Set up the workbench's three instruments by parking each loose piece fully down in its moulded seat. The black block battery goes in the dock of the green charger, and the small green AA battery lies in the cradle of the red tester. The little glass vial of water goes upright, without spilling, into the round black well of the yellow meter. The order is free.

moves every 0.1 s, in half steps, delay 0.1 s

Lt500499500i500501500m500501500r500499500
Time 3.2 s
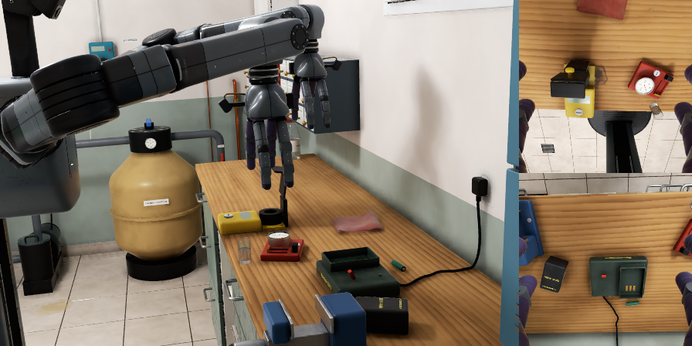C513 R502574553500600500481500598151t522413676i522587676m478587676r478413676e433524475 L532565668500600500519500402151t522588676i522412676m478412676r478588676e431515702

L493500491500510500500t500491500i500509500m500509500r500491500
L480502480500524502500t500488500i500512500m500512500r500488500
L467504465500542504500t500489500i500511500m500511500r500489500
L454508451500560504500t500493500i500511500m500511500r500489500
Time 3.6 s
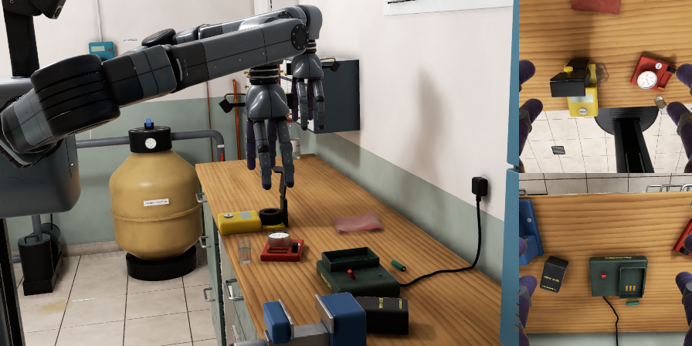C513 R503574553500600500481500598151t522413676i522587676m478587676r478413676e433524475 L530566666499600500510500400139t522579676i522421676m478421676r478579676e430515703

L447514445502568504500t500495500i500511500m500511500r500489500e493500513
L447518443501570506500t500495500i500511500m500511500r500489500e493500509
L449522443501570506500t500494500i500511500m500511500r500489500e497504506
L449528445501570506500t500493500i500511500m500511500r500489500
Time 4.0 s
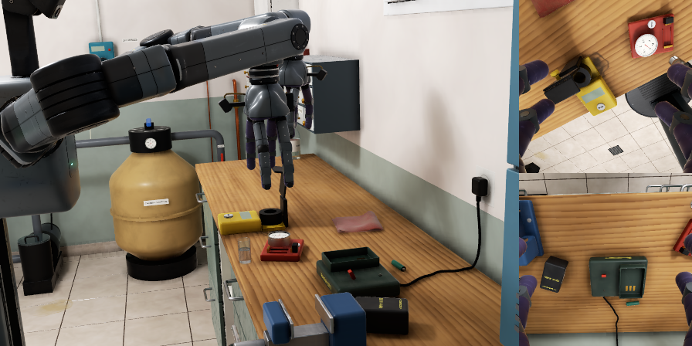C513 R502574553500600500481500598151t522413676i522587676m478587676r478413676e433524475 L518569653497600502455501411114t522569676i522436676m478436676r478564676e428516706

L449530447501568506500t500492500i500511500m500511500r500489500
L451532447504568504500t500491500i500511500m500511500r500488500
L451536447504570504500t500491500i500512500m500512500r500488500e504508498
L451540449504570504500t500491500i500512500m500512500r500488500e504506498
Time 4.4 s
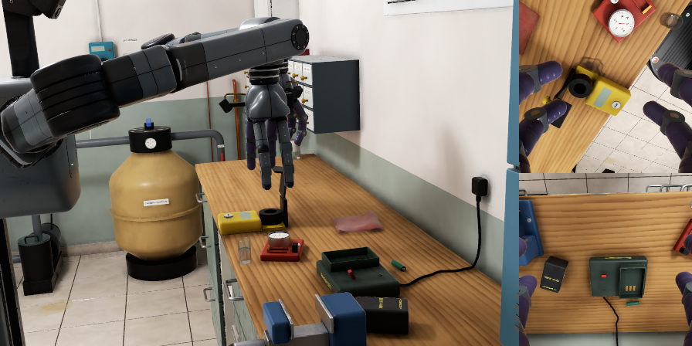C513 R503574553500600500481500598151t522413676i522587676m478587676r478413676e433524475 L507576641496600507415501447090t522559676i522450676m478449676r478550676e429519708

L453542449504570502500t500491500i500512500m500512500r500488500
L456544452504570500500t500491500i500510500m500510500r500495500
L456548454504568500500t500489500i500505500m500505500r500495500
L456552456504568500500t500488500i500504500m500504500r500496500e506514497
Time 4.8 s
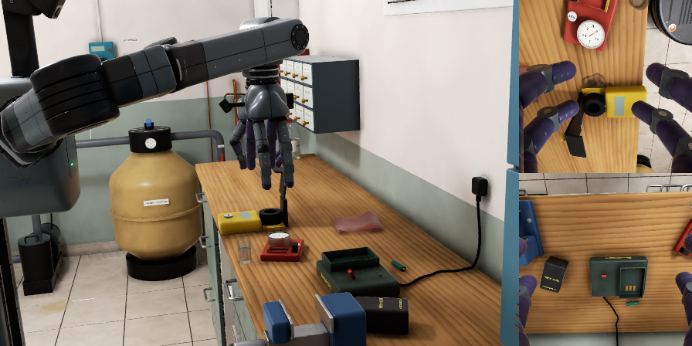C513 R502574553500600500481500598151t522413676i522587676m478587676r478413676e433524475 L498584631500599512400501492068t522549676i522462676m478462676r478539676e430521708

L458556458504570500500t500499499i500503499m500503499r500497499e506514497
L462556460504570498500t500494498i500512497m500512497r500487497e506518501
L463558462504570498500t500495500i500501500m500501500r500499500e508522499
L463562464504570498500t500493499i500506499m500506499r500494499e506522501
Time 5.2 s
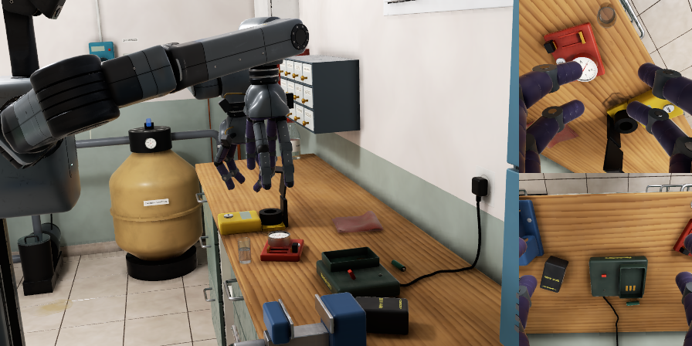C513 R503574553500600500481500598151t522413676i522587676m478587676r478413676e433524475 L489596622507599514410500544053t522541675i522468675m478468675r478533675e431525707

L467566469502570496500t500488498i500512497m500512497r500487497e504524504
L470568473502568496500t500500501i500496501m500496501r500504501e501524508
L474566477500566496500r500508502
L480562482500560496500
